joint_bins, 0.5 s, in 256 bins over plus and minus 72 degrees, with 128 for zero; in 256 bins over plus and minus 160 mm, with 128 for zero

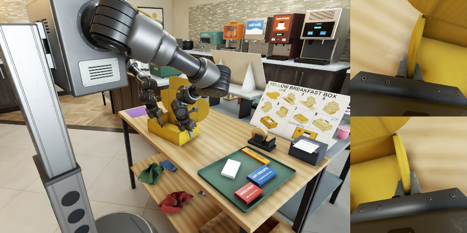R joints 62 17 -107 88 -47 -48 -35, 514 -105 814, 42 3 -91, 7 -100 0, 10. L joints 66 18 -117 92 -48 -45 -18, 496 145 809, 39 3 -92, 7 -100 0, 10. Torso joints 877. Base. Camera -181 -748 1349, 61 68 -41, 73 -68 -2

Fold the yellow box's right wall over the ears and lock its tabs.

127 128 127 125 132 129 125 21 128 127 126 126 130 129 128 21 127 128 128 128
